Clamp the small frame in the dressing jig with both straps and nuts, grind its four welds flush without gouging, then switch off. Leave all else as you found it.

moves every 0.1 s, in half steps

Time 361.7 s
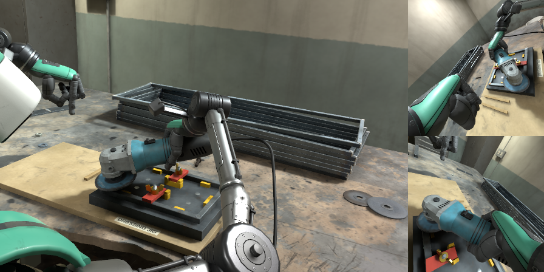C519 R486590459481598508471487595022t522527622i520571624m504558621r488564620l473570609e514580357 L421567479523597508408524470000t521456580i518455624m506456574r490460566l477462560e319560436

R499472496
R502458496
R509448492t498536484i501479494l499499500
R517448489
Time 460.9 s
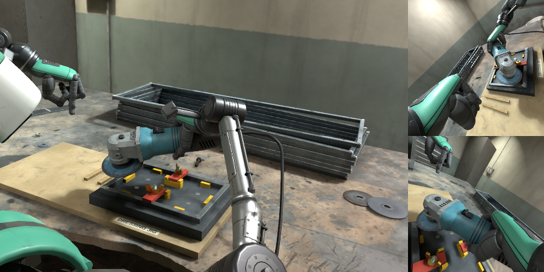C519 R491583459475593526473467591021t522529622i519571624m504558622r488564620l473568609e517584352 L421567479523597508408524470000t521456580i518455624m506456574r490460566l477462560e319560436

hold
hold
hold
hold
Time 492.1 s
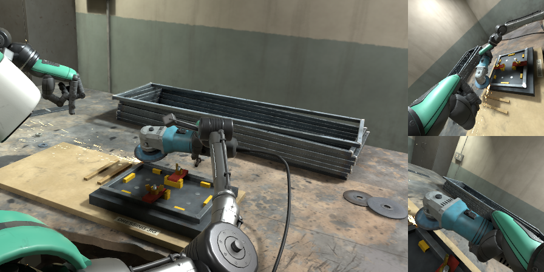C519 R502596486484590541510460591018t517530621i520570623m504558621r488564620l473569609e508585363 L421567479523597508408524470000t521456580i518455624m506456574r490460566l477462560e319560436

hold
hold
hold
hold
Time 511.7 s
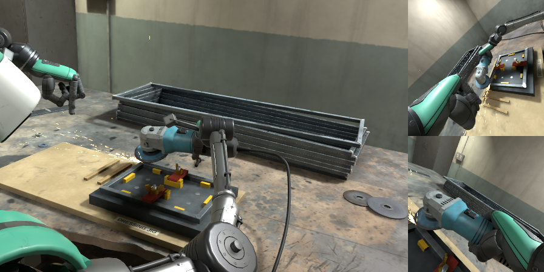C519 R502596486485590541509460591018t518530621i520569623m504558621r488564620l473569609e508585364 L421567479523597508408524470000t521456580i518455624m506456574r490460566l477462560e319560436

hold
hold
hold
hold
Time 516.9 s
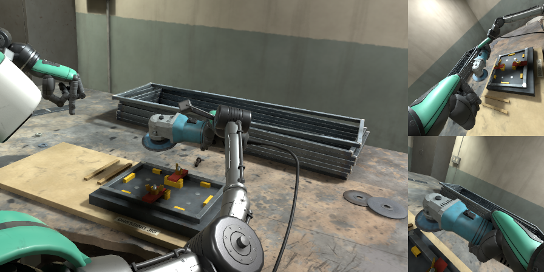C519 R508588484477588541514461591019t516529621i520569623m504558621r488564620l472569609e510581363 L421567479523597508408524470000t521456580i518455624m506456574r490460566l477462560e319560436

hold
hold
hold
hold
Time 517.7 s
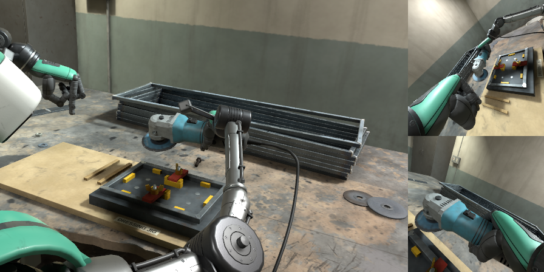C519 R508588484477588541514461591019t516529621i520569623m504558621r488564620l472569609e510581363 L421567479523597508408524470000t521456580i518455624m506456574r490460566l477462560e319560436

hold
hold
hold
hold
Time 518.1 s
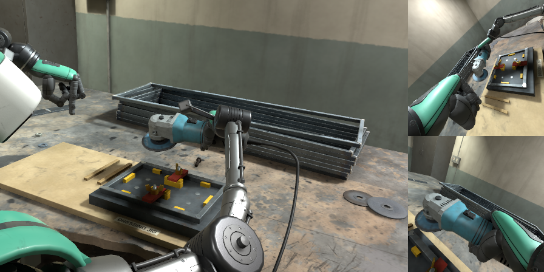C519 R508588484477588541514461591019t516529621i520569623m504558621r488564620l472569609e510581363 L421567479523597508408524470000t521456580i518455624m506456574r490460566l477462560e319560436

hold
hold
Rt505533486l501498500
hold
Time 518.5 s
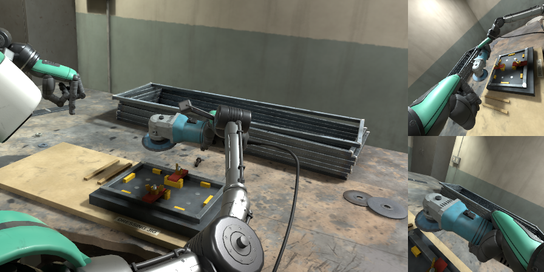C519 R508588484477588541514461591019t517529621i520569623m504558621r488564620l472569609e510581363 L421567479523597508408524470000t521456580i518455624m506456574r490460566l477462560e319560436

hold
hold
hold
hold
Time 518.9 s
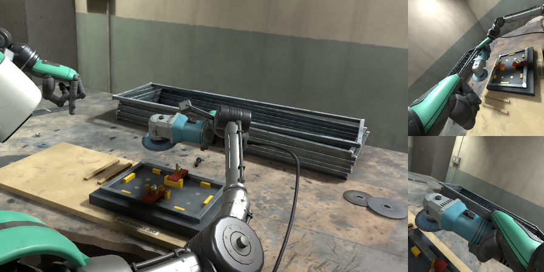C519 R508588484477588541514461591019t517529621i520569623m504558621r488564620l473569609e510581363 L421567479523597508408524470000t521456580i518455624m506456574r490460566l477462560e319560436

hold
hold
hold
hold
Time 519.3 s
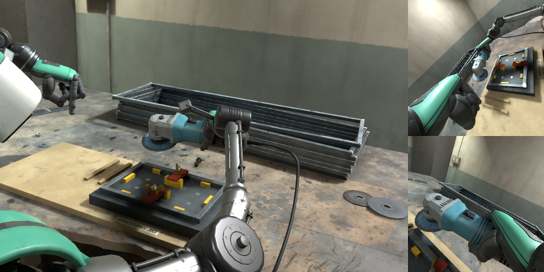C519 R508588484477588541514461591019t517529621i520569623m504558621r488564620l473569609e510581363 L421567479523597508408524470000t521456580i518455624m506456574r490460566l477462560e319560436

hold
hold
hold
hold
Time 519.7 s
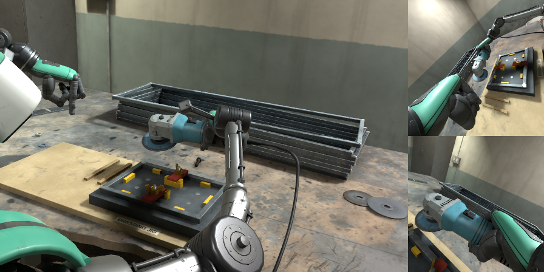C519 R508588484477588541514461591019t517529621i520569623m504558621r488564620l473569609e510581363 L421567479523597508408524470000t521456580i518455624m506456574r490460566l477462560e319560436

hold
hold
hold
hold
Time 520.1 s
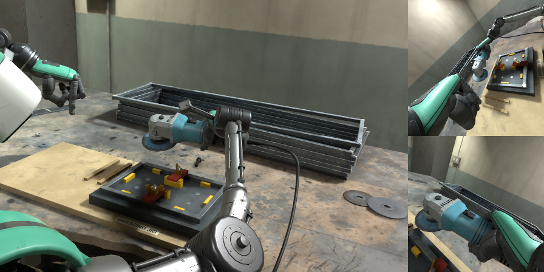C519 R508588484477588541514461591019t517529621i520569623m504558621r488564620l473569609e510581363 L421567479523597508408524470000t521456580i518455624m506456574r490460566l477462560e319560436

hold
hold
hold
hold
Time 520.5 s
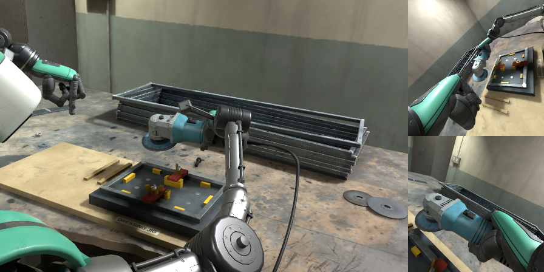C519 R508588484477588541514461591019t517529621i520569623m504558621r488564620l473569609e510581363 L421567479523597508408524470000t521456580i518455624m506456574r490460566l477462560e319560436

hold
hold
hold
hold
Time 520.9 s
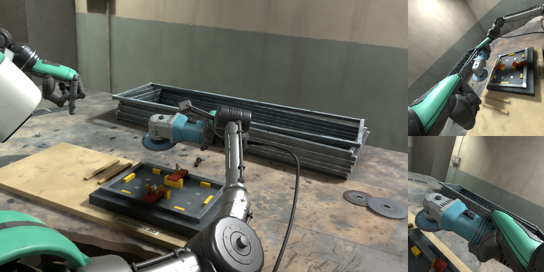C519 R508588484477588541514461591019t517529621i520569623m504558621r488564620l473569609e510581363 L421567479523597508408524470000t521456580i518455624m506456574r490460566l477462560e319560436

hold
hold
hold
hold
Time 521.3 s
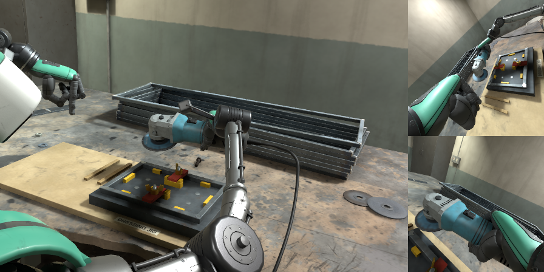C519 R508588484477588541514461591019t517529621i520569623m504558621r488564620l473569609e510581363 L421567479523597508408524470000t521456580i518455624m506456574r490460566l477462560e319560436

hold
hold
hold
hold
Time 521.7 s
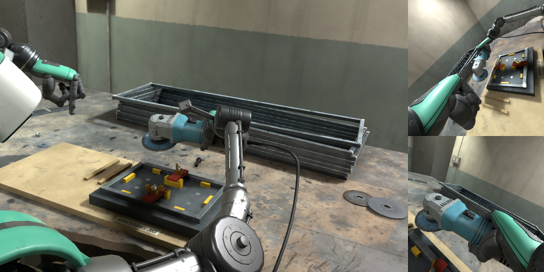C519 R508588484477588541514461591019t517529621i520569623m504558621r488564620l473569609e510581363 L421567479523597508408524470000t521456580i518455624m506456574r490460566l477462560e319560436

hold
hold
hold
hold
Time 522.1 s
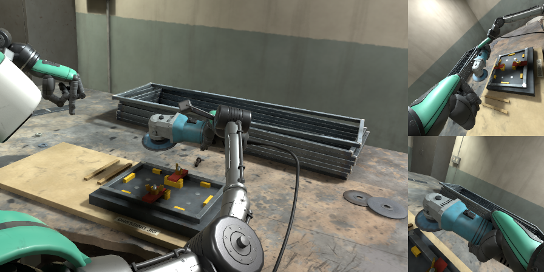C519 R508588484477588541514461591019t517529621i520569623m504558621r488564620l473569609e510581363 L421567479523597508408524470000t521456580i518455624m506456574r490460566l477462560e319560436

hold
hold
hold
hold
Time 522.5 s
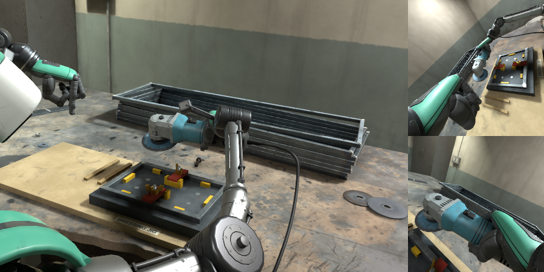C519 R508588484477588541514461591019t517529621i520569623m504558621r488564620l473569609e510581363 L421567479523597508408524470000t521456580i518455624m506456574r490460566l477462560e319560436

hold
hold
Rl499498500
hold
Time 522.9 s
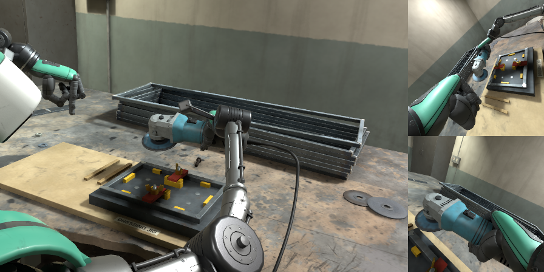C519 R508588484477588541514461591019t517529621i520569623m504558621r488564620l473569609e510581363 L421567479523597508408524470000t521456580i518455624m506456574r490460566l477462560e319560436

hold
hold
hold
hold
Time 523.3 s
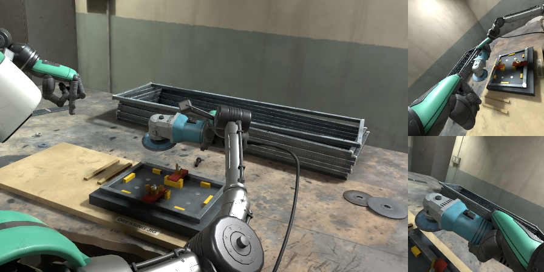C519 R508588484477588541514461591019t517529621i520569623m504558621r488564620l472568609e510581363 L421567479523597508408524470000t521456580i518455624m506456574r490460566l477462560e319560436

R500466487
R502450477 L502494493
R506448464499510508500t503534485l500499500 L522488486498502494500
R510466447495520512500 L547480475497506490500
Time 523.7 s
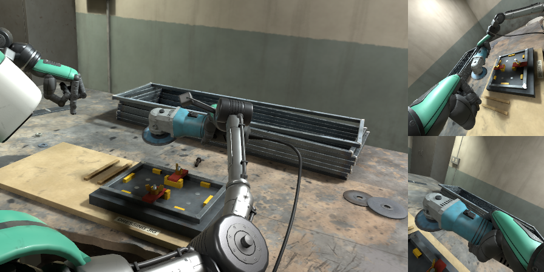C519 R508583481477588542516461591019t517529621i520569623m504558621r488564620l472568609e512580361 L423566478524597507408525470000t521456580i518455624m506456574r490460566l477462560e320560436

R517484433490528513500 L571474469494508487500
R519490423489530515500 L585470464493510485500
R521490419490532516500 L593468461493512482500e548474525
R519488418490530516500 L593468461492510481500
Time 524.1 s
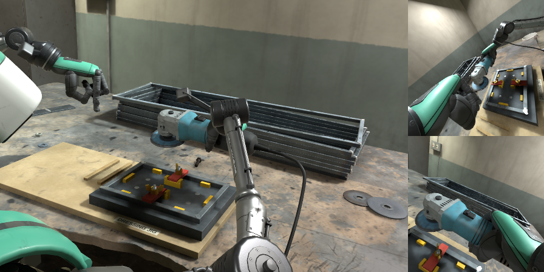C519 R512582467480590540538470587019t517529621i520569623m504558621r488564620l472569609e519582350 L441561472534594500409532475000t521456580i518455624m506456574r490460566l477462560e328556442

R519486418489530515500 L593466461492510481500
R518488419489530515500 L593468461490510482500
R519488421490532513500 L593468461492512481500
R521488419490532513500e518492450 L591468462492510481500e564482519
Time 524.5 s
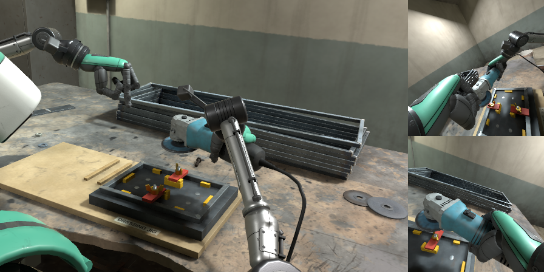C519 R516582451482592536559480579019t517530621i520569623m504558621r488564620l472569609e523582340 L461555464545589491412542479000t521456580i518455624m506456574r490460566l477462560e341552448

R521488419490530513500e517490452 L591468462492510481500e567482517
R519488423492528512500e515492456 L593468461492510481500e571488516
R515488437493524511500e510494465 L594474462492510481500e575496515
R514488454497518508500e508494475 L595480464493510482500e578500512
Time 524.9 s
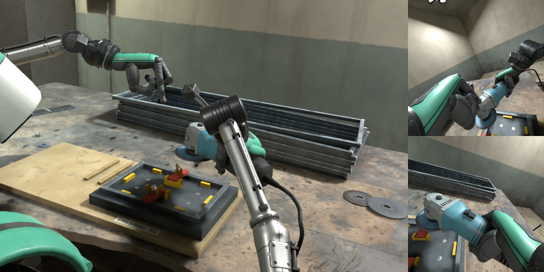C519 R520582436484593533574490566019t517530621i520570623m504558621r488564620l472569609e526581331 L481549457554582481416552483000t521456580i518455624m506456574r490460566l477462560e356549451

R506484474e504496486 L595492464494508484500e582502507
R502486487501502504500e502500493 L595508464495506488500e582504504
R499484496503500503500e500498497 L591522467
Re500498497 L582532470
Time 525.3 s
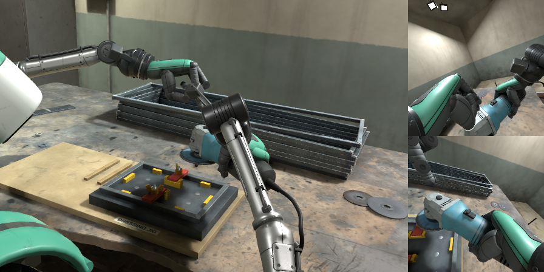C519 R521582434483593532577493563019t517530621i520570623m504558621r488564620l472569609e527580330 L502550450559577475419557485000t521456580i518455624m506456574r490460566l477462560e373550452

R497486497506500500500 L563532475
L544524481
R497486497506500500500 L521512490
R499484496506500500500
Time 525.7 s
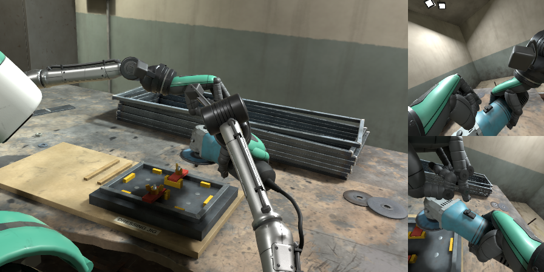C519 R521582434484593532577492563019t517530621i520570623m504558621r488564620l472569609e527580330 L513556447559577476419557485000t521456580i518455624m506456574r490460566l477462560e383550450

hold
R498484494506500500500
hold
hold
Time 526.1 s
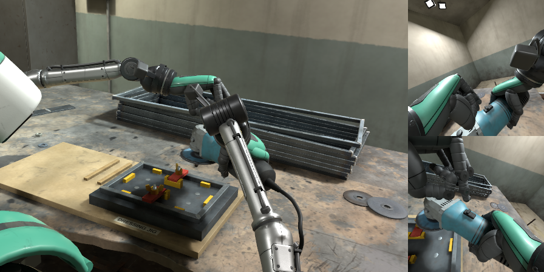C519 R521582434485593533577491563019t517530621i520570623m504558621r488564620l472569609e527580329 L513556447559577476420558485000t521456580i518455624m506456574r490460566l477462560e383550450

hold
hold
hold
hold
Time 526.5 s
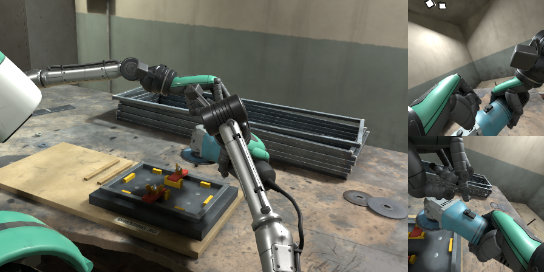C519 R521582434485593532577491563019t517530621i520570623m504558621r488564620l472569609e527580329 L513556447559577476420558485000t521456580i518455624m506456574r490460566l477462560e382550450

hold
hold
hold
hold
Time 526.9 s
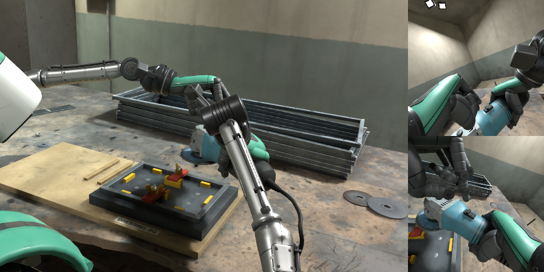C519 R521582434485593532577491563019t517530621i520570623m504558621r488564620l472569609e527580329 L513556447559577476420558485000t521456580i518455624m506456574r490460566l477462560e382550450

hold
hold
hold
hold
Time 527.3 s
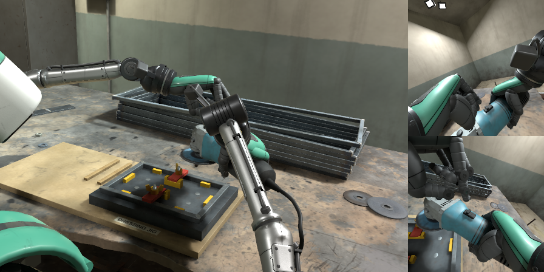C519 R521582434485593532577491563019t517530621i520570623m504558621r488564620l472569609e527580329 L513556447559577476420558485000t521456580i518455624m506456574r490460566l477462560e382550450

hold
hold
hold
hold
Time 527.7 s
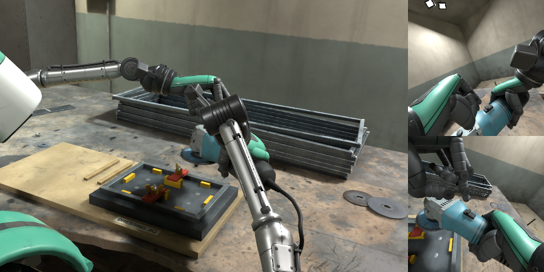C519 R521582434485593532577491563019t517530621i520570623m504558621r488564620l472569609e527580329 L513556447559577476420558485000t521456580i518455624m506456574r490460566l477462560e382550450

hold
hold
hold
hold
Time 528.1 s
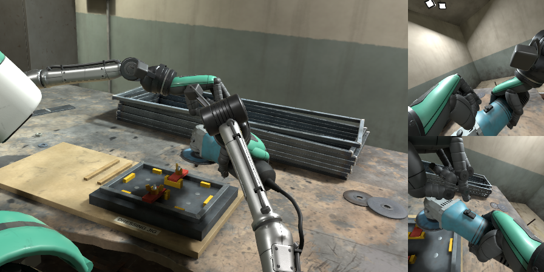C519 R521582434485593532577491563019t517530621i520570623m504558621r488564620l472569609e527580329 L513556447559577476420558485000t521456580i518455624m506456574r490460566l477462560e382550450

hold
hold
hold
hold
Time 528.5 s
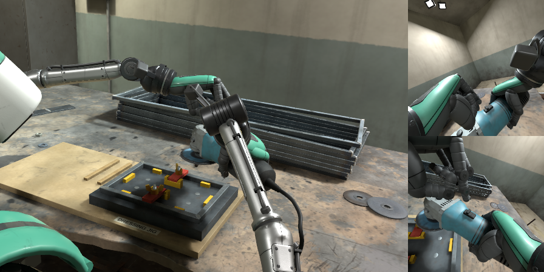C519 R521582434485593532577491563019t517530621i520570623m504558621r488564620l472569609e527580329 L513556447559577476420558485000t521456580i518455624m506456574r490460566l477462560e382550450

hold
hold
hold
hold
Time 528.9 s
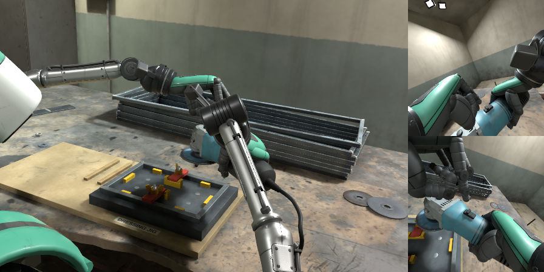C519 R521582434485593532577491563019t517530621i520570623m504558621r488564620l472569609e527580329 L513556447559577476420558485000t521456580i518455624m506456574r490460566l477462560e382550450

hold
hold
hold
hold
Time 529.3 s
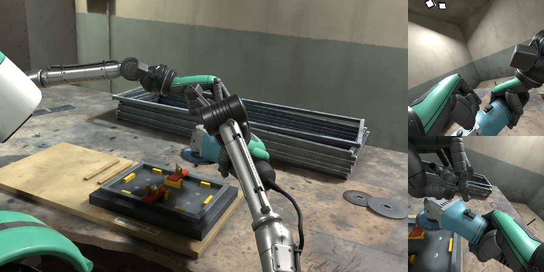C519 R521582434485593532577491563019t517530621i520570623m504558621r488564620l472569609e527580329 L513556447559577476420558485000t521456580i518455624m506456574r490460566l477462560e382550450

hold
hold
hold
hold
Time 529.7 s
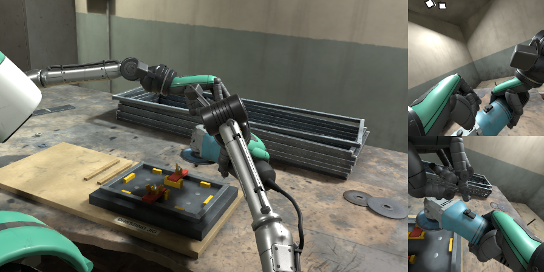C519 R521582434485593532577491563019t517530621i520570623m504558621r488564620l472569609e527580329 L513556447559577476420558485000t521456580i518455624m506456574r490460566l477462560e382550450

hold
hold
L499514498498500501500
L498532501496500501500
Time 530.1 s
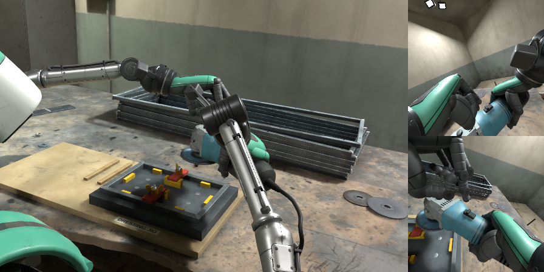C519 R521582434485593533577491563019t517530621i520570623m504558621r488564620l472569609e527580329 L513557447559577476419557485000t521456580i518455624m506456574r490460566l477462560e383551451

R497486497 L498538501
L499528498497500500500
L498520494
L499514490
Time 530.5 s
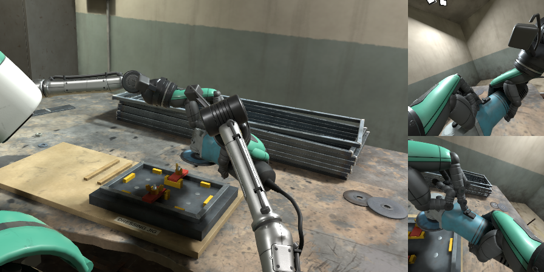C519 R521583434485593532577491563019t517530621i519570623m504558621r488564620l472569609e527581330 L513564447559576474419557483000t521456580i518455624m506456574r490460566l477462560e382555451

L503510485i500498501
L504506480
L506506476i500497501
L504500480i499497501
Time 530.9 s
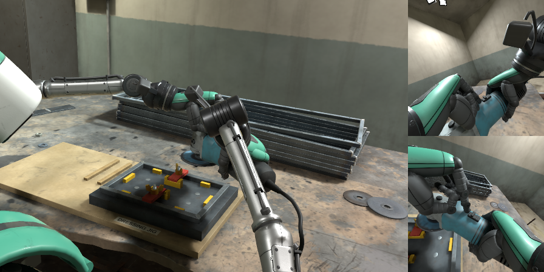C519 R521583434485593532577491563019t517530621i519570623m504558621r488564620l472569609e527581329 L514565445559576474419557483000t521456580i518453624m506456574r490460566l477462560e383554451

L500484487
L495468491
L483452499
L467446507e477482501
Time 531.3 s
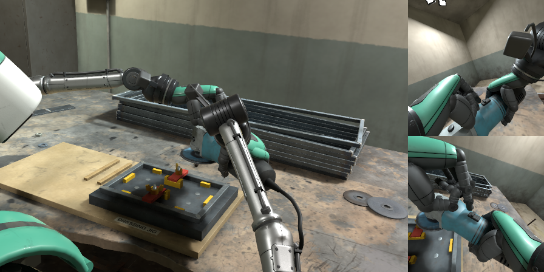C519 R521582434484593533577491563019t517530621i519570623m504558621r488564620l472569609e527580329 L514560445559577474419556483000t521456580i517451625m506456574r490460566l477462560e383552451

L442446518i500501500e451482505
L419450525e433490507
L403454528e420500508
L399462526501500502500e416502503
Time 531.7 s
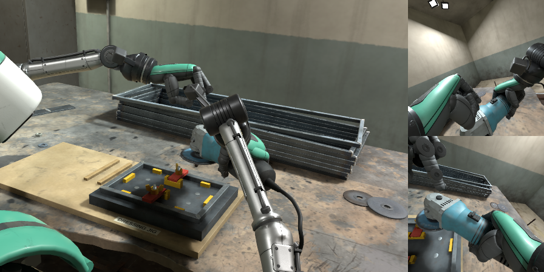C519 R521582434485593533577491563019t517530621i519570623m504558621r488564620l472569609e527580330 L499550450559576474419557483000t521456580i517452625m506456574r490460566l477462560e370550452

L400488522509496511500
L405510518517492517500
L407532514522490523500
R499486496 L407542511524488525500
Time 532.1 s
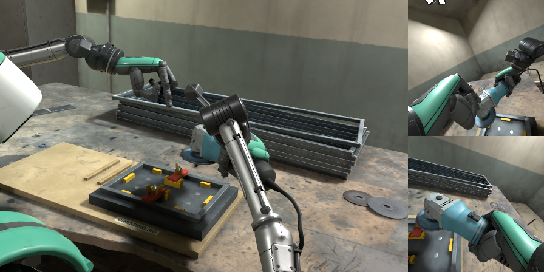C519 R521582434485593533577491563019t517530621i519570623m504558621r488564620l472569609e527580330 L479552455552584485415550484000t521456580i517452625m506456574r490460566l477462560e353549450

R509492498506510500500 L410546511525488526500
R520496502507520502500 L414544510522488526500e438496479
R532502504508528501500 L428538508518490521500
R538504507508534501500 L446526504514494517500
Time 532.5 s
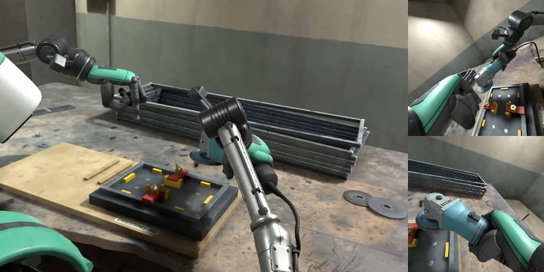C519 R525584435489593536584490553019t517530621i520570623m504558621r488564620l472569609e526581330 L462562458538593503409538483000t521456580i517452625m506456574r490460566l477462560e340549446

R543508508508536501500 L470514502508496509500
R542506509510536502500
R541506507510538499500
R541504507510538499500
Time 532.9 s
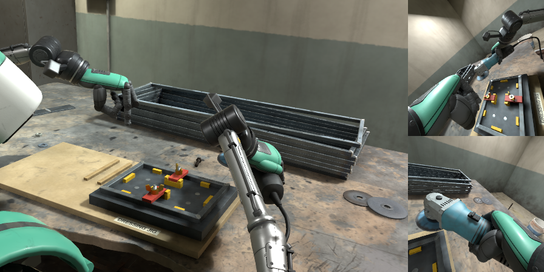C519 R535589437499592540595488529019t517530621i520570623m504558621r488564620l472569609e525583334 L458564459534594506408534482000t521456580i517452625m506456574r490460566l477462560e338550446

R538504507510538499500e494498524
R535508507510536499500e492498525
R531512505510536499500e489502528
R528516505510534499500e488508526
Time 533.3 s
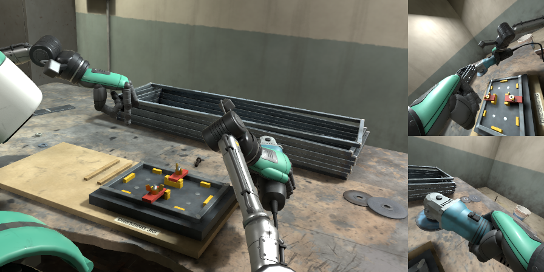C519 R543594440510591541599488503019t517530621i520570623m504558621r488564620l472569609e523583340 L458564459534594506408534482000t521456580i517452625m506456574r490460566l477462560e338549446

R525530505507526499500e489514518
R522546505506516498500e492520506
R514548501e496520495
R504536499e499518490
